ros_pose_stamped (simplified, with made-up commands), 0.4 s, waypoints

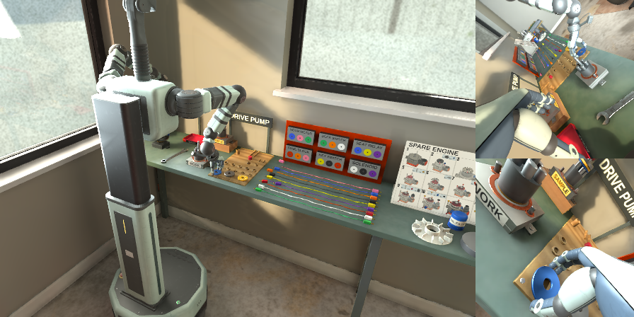R 336 -173 805, 0 0 -100, 100 -1 0, 52, tips 13 5 104, 20 68 106, 5 70 106, -8 34 55. L 518 207 1013, 0 0 -100, -7 100 0, 81, tips 13 10 103, 18 -89 104, 3 -89 105, -11 -90 102. Base. Camera -927 -934 1638, 79 40 -46, 46 -89 2
right_pose: {position: {x: 0.3363, y: -0.1726, z: 0.8054}, orientation: {x: 0.711, y: 0.703, z: -0.002, w: 0.001}}
right_gripper: {position: 0.0516}
right_thumb: {thumb_x: 0.0126, thumb_y: 0.0051, thumb_z: 0.1043}
right_index: {index_x: 0.0198, index_y: 0.0684, index_z: 0.1056}
right_middle: {middle_x: 0.0050, middle_y: 0.0700, middle_z: 0.1057}
right_ring: {ring_x: -0.0080, ring_y: 0.0337, ring_z: 0.0552}
left_pose: {position: {x: 0.5183, y: 0.2066, z: 1.0133}, orientation: {x: -0.037, y: 0.999, z: -0.001, w: 0.002}}
left_gripper: {position: 0.0806}
left_thumb: {thumb_x: 0.0126, thumb_y: 0.0103, thumb_z: 0.1033}
left_index: {index_x: 0.0177, index_y: -0.0890, index_z: 0.1043}
left_middle: {middle_x: 0.0034, middle_y: -0.0895, middle_z: 0.1053}
left_ring: {ring_x: -0.0106, ring_y: -0.0901, ring_z: 0.1021}
base: {forward: 0.0000, left: 0.0000, turn_left: 0.000}

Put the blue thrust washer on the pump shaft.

right_pose: {position: {x: 0.3368, y: -0.1698, z: 0.8172}, orientation: {x: 0.711, y: 0.703, z: -0.002, w: 0.001}}
right_gripper: {position: 0.0342}
right_thumb: {thumb_x: 0.0136, thumb_y: 0.0162, thumb_z: 0.1044}
right_index: {index_x: 0.0199, index_y: 0.0659, index_z: 0.1049}
right_middle: {middle_x: 0.0050, middle_y: 0.0640, middle_z: 0.1044}
right_ring: {ring_x: -0.0080, ring_y: 0.0337, ring_z: 0.0522}
left_pose: {position: {x: 0.5183, y: 0.2067, z: 1.0134}, orientation: {x: -0.037, y: 0.999, z: -0.001, w: 0.002}}
